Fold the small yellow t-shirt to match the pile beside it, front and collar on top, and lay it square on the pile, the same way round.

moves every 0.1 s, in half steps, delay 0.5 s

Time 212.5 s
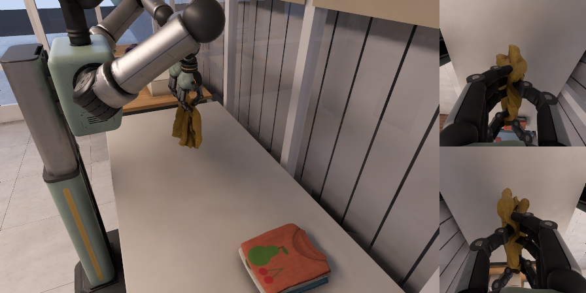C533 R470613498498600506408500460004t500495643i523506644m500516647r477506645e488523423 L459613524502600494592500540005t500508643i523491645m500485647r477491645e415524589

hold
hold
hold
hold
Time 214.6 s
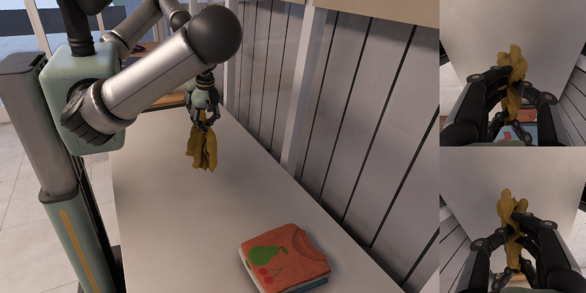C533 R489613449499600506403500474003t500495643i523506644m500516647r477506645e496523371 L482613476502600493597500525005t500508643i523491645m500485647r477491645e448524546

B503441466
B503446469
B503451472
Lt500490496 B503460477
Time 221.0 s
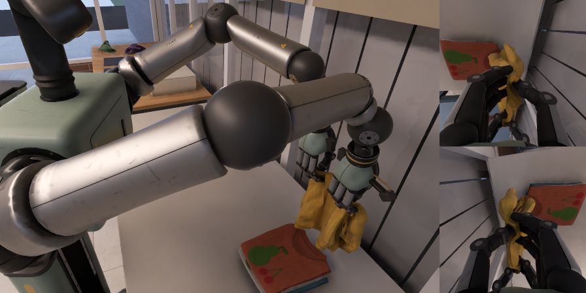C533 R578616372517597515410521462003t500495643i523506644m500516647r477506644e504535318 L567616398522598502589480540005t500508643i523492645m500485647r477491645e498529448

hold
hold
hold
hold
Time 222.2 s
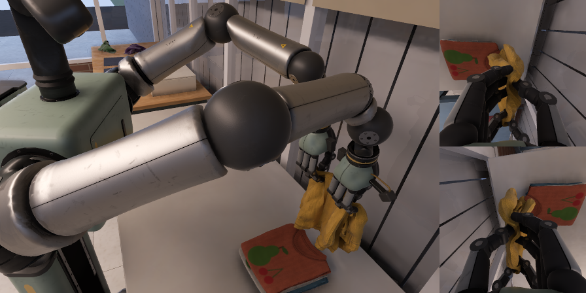C533 R578617372517597515410521462003t500495643i523506644m500516647r477506645e504535318 L567616398522598502589480540005t500508643i523492645m500485647r477491645e498529448

R490526495 L491524496
R490528495502500496500 L488528496501498497500
R487530494502500496500 L487530494502498496500
R486530492501500494500 L487530494501500494500
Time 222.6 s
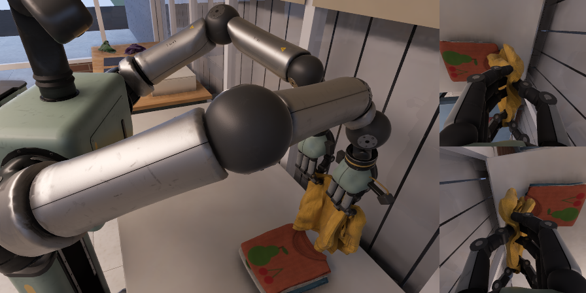C533 R578619372517597515410521462003t500495643i523506644m500516647r477506645e504536317 L567619398522598502589479540005t500508643i523492645m500485647r477491645e499530448

R483528492501500494500 L481528493503500493500
R479526492503502493500 L479526492503498493500
R476526491503502493500 L477526489503500493500
R475524490503500493500e498506471 L475526490503500493500
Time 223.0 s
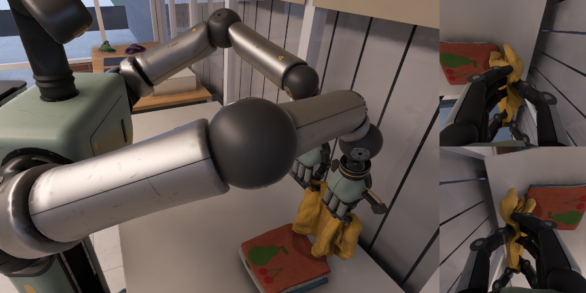C533 R576626371519597516410524463003t500495643i523506644m500516647r477506645e505538311 L565626397524597503588476540005t500508643i523492645m500485647r477491645e500533449

R474524488505500492500 L473524491505500492500
R471522487504500491500 L472524489504500491500
R469524488504500491500 L469524488504498491500
R469524488504500491500 L469524488504498491500
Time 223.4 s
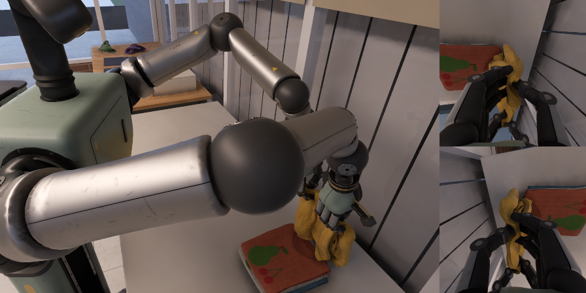C533 R573632370524596517411529464003t500495643i523506644m500516647r477506644e505540305 L562632395529596505587472540005t500508643i523492645m500485647r477491645e501535449

R471522487505500492500 L472522489505500492500i500504499m500510497
R472522489503502493500 L472522489505500492500
R472524489503502493500 L472522489505500492500
R472522489502500492500 L472524489505500492500t500489495
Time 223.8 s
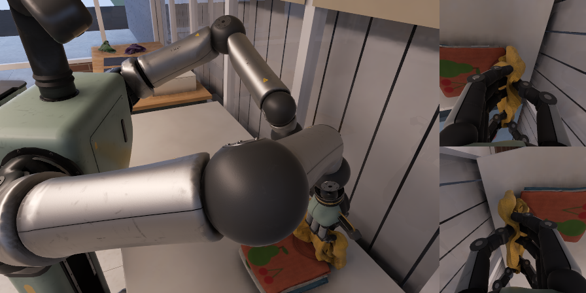C533 R567638367530593520413535465003t500495643i523506644m500516647r477506644e504541296 L556638393535593508585465540005t500508643i523492645m500485647r477491645e503537447

R474522488504500491500 L472524489502498492500
R472522489505500492500 L472522489502498492500
R472522489503500493500 L472520489505500492500e505506469
R472522489502500492500 L472522489505500492500
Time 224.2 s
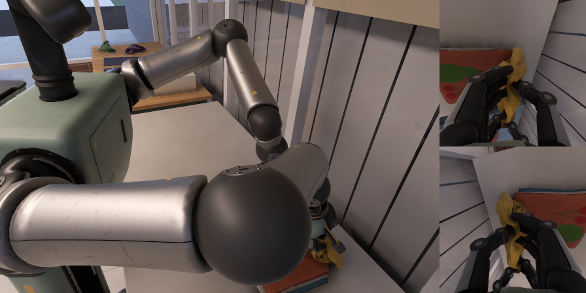C533 R561643365535591522415541467003t500495643i523506644m500516647r477506644e503544290 L550643390540591511582459538005t500508643i523492645m500485647r477491645e504539443

R472522489502502492500e497512483 L470522490505498492500
R472520489503502493500e497512483 L470522490503498493500
R472520489505500492500 L473520491502500492500
R469520488504500491500e495532473 L473520491504500491500
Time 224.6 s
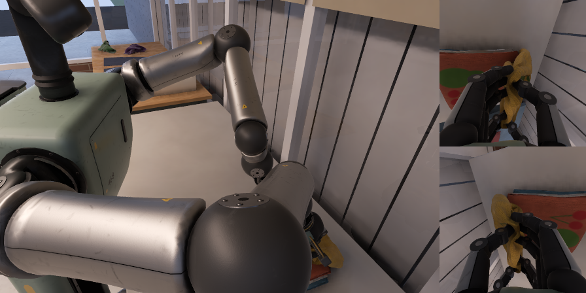C533 R556648362540588525418547468003t500495643i523506644m500516647r477506644e502547284 L545648388546588513580453538005t500507643i523492645m500485647r477491645e505541437

R469522488502500492500e494542466 L469520488504500491500
R471520487502500492500e493538469 L469518488505500492500
R472516489505500492500 L472516489505498492500
R473516491503500493500 L473516491503498493500e492508444
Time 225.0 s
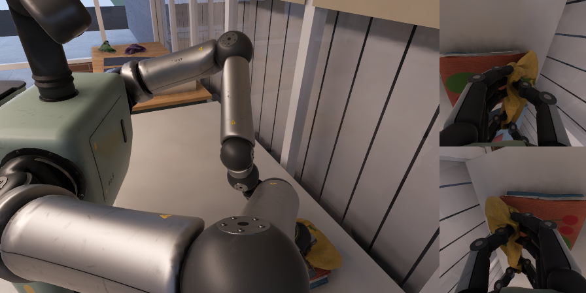C533 R550653360546585527420552470003t500495643i523506644m500516647r477506644e501550279 L539653385551585516577448537005t500507643i523492645m500485647r477491645e506544429

R474514492503502493500 L476512491502500492500e488498446
R477510493503502493500e492530479 L480508494503500493500e489498455
R482508494501500494500e491534477 L481508495502500496500e492506467
R488506496e494530483 L486506497501500497500
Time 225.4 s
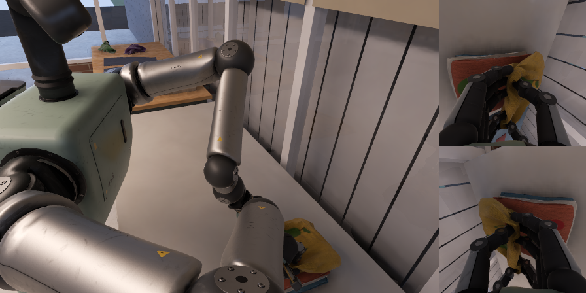C533 R544657357551581529424558471003t500495643i523506644m500516647r477506644e499557273 L533657383555581518573442536005t500507643i523492645m500485647r477491645e506547420

R491502501501500497500 L492504498501500497500
R494502501 L494502501
hold
hold
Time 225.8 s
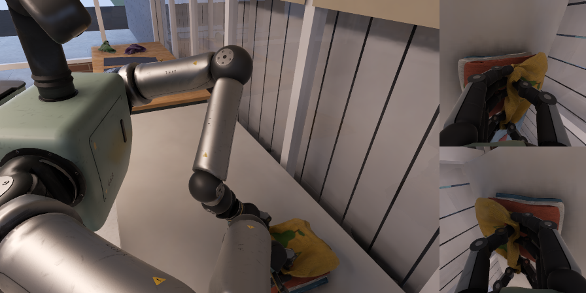C533 R540660355555578530426562473003t500495643i523506644m500516647r477506644e497563268 L529660381559578520570438535004t500507643i523492645m500485647r477491645e504547409

hold
hold
hold
R498498504 L498500504
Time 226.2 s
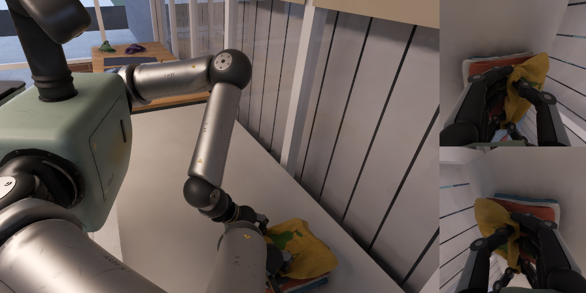C533 R539661355555578530427563473003t500495643i523506644m500516647r477506644e497565267 L528661380560578520570437535004t500507643i523492645m500485647r477491645e504548407

hold
hold
hold
hold
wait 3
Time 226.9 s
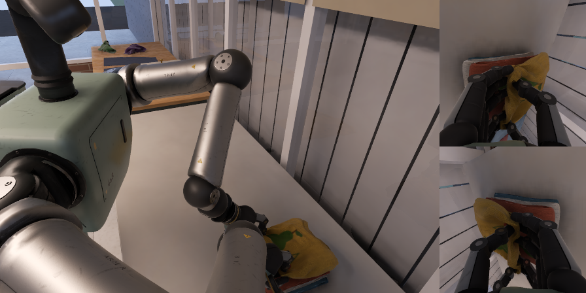C533 R539661355555578530427563473003t500495643i523506644m500516647r477506644e497565267 L528661381560578520570437535004t500507643i523492645m500485647r477491645e504548408

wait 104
L496500500
R494500499 L493500500
R489502497501500497500 L490502499501498497500
R486504497 L486504497
R485504495 L486504497501500497500
R486504497502500499500 L486504497
R486504497501500497500 L486504497501500497500
R488504496501500497500e491522482 L486504497
R486504497e486528481 L486504497
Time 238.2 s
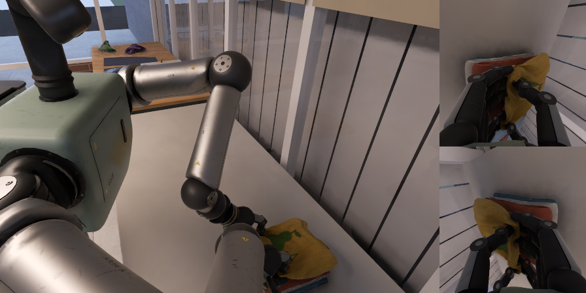C533 R538662354556577530427563473003t500495643i523506644m500516647r477506644e496566266 L526662380560577521569436535004t500507643i523492645m500485647r477491645e503550405

R486504497501500497500e489526481 L486504497501500497500
R489504497 L489504497
R492502498 L493502500
L496500500
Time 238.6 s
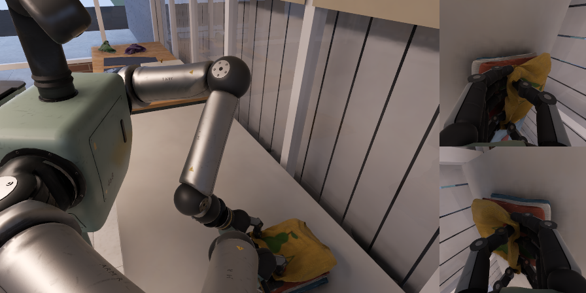C533 R535663353557576531428565474003t500495643i523506644m500516647r477506644e494569263 L524663379562576521568435535004t500507643i523492645m500485647r477491645e502551402

hold
hold
hold
hold
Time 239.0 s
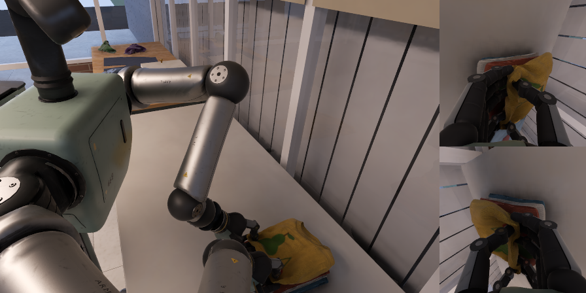C533 R533664352558575531429565474003t500495643i523506644m500516647r477506644e492573260 L522664378563575521567434534004t500507643i523492645m500485647r477491645e502553399

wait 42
R496498500 L496498500
R493498500 L493498500
R492498498 L490498499
R493498500
R493500500 L494498501
R494500501i500499500 L494498501
Rt500502498i500504501m500493497r500503500 Lt500497498i500499500m500505498r500499500
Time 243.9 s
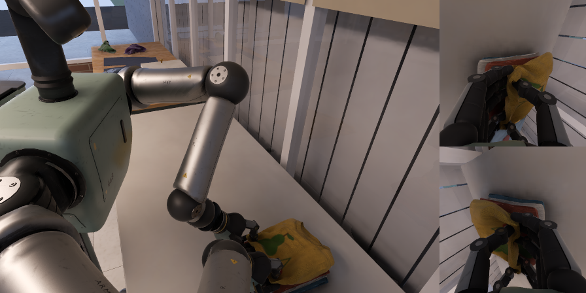C533 R533664352558575531429565474003t500495643i523506644m500516647r477506644e492573260 L522664378562575521567434534004t500507643i523492645m500485647r477491645e501553399

R497496502t500488501i500513502m500503499r500513502 Lt500510501i500489501m500496499r500490501
Rt500479502i500519502m500510499r500519502 Lt500519501i500483501m500490499r500484501
Rt500478503m500511500r500516502 Lt500520502i500484501m500489500r500485501
Rt500485501 Lt500514501
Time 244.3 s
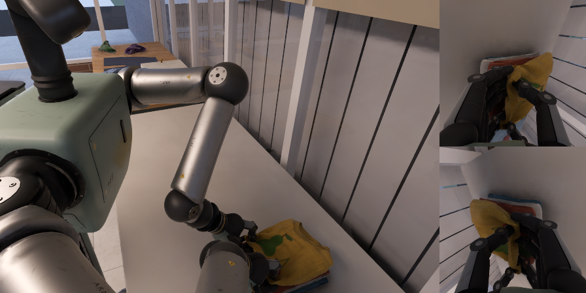C533 R532664351558575531429565474003t500495643i523506644m500516647r477506644e491573259 L520664377562575521567434534004t500507643i523492645m500485647r477491645e501553398

Rt500493500i500504500r500504500 Lt500507500i500496500r500496500
Rm500501500 Lt500502500m500499500
L498498501
hold
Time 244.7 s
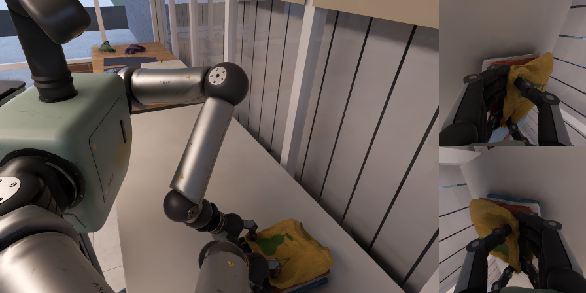C533 R531664351558575531429565474021t500482644i523520646m500521646r477520646e491573259 L520664377562575521567434534021t500518644i523480646m500479646r477480646e501553398

R498496501 L498496501
hold
R497494502 L497496502
L497494502
R498494501 L498494501498500501500
R498494501499500503500 L498494501
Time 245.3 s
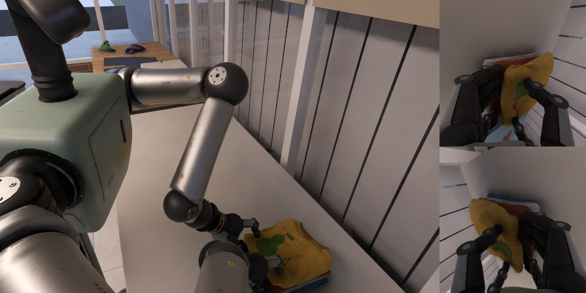C533 R531664351558575531429565474036t500472645i523526646m500526647r477526647e491573259 L520664377562575521567434534036t500528645i523474646m500474647r477474647e501553398

R498494501 L497494502
R498494501 L497494502501500502500
R497494502 L498494501
R497494502 L497494499
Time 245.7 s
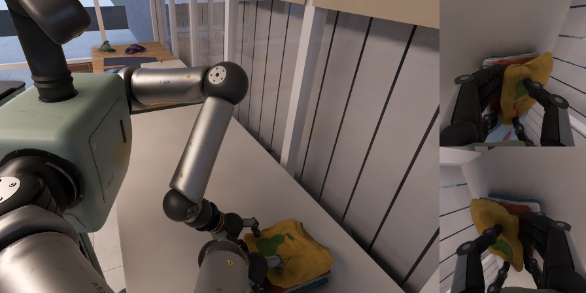C533 R531663351558575531429565474036t500472645i523526646m500526647r477526647e491572259 L520663377562575521567434534036t500528645i523474646m500474647r477474647e501552399

L496496500498500501500
R496494500498500501500 L496496500
R494494499499500503500 L494494501
R493494500499500503500 L491494501499500503500
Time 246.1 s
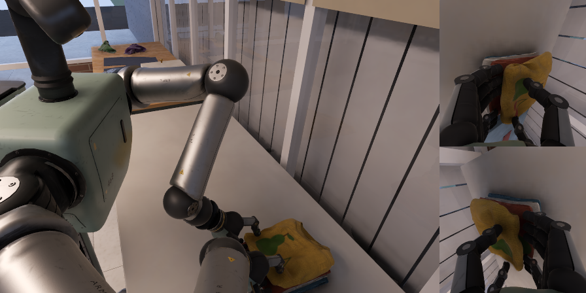C533 R531662351557576531428565474036t500472645i523526646m500526647r477526647e491571259 L520662377561576521568435534036t500528645i523474646m500474647r477474647e501551399

R489496497 L489496497
R487496498499500503500 L488496496499500503500
R486496497498500504500 L486496497498502504500
R486494497498500504500 L486494497e496484500
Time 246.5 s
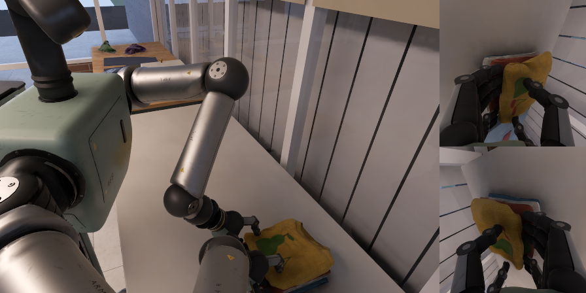C533 R531661351557577531428564474036t500472645i523526646m500526647r477526647e491570259 L520661377561576521568436535036t500528645i523474646m500474647r477474647e501551400

R485494498498500504500 L486494497498500504500e490482492
R483494496498500504500 L485496495498500504500e491480494
R486494497498500504500 L485494495498500504500e492482495
R489496497498500504500 L486494497498500504500e497488502
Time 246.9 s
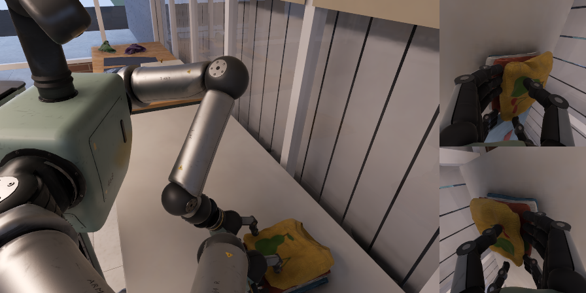C533 R529661350555578530426562473036t500472645i523526646m500526647r477526647e491569259 L517661376559578520570438535036t500528645i523474646m500474647r477474647e501550401

R490494499498500504500 L490494499499500506500e501492509
R493492500499500506500 L493494500499500506500
R494492501499500506500t500498500i500502500m500502500r500502500 L494494499496500505500t500502500i500498500m500498500r500498500
R496492500498500504500t500497500i500503500m500503500r500503500 L496492500496500505500t500503500i500497500m500497500r500497500
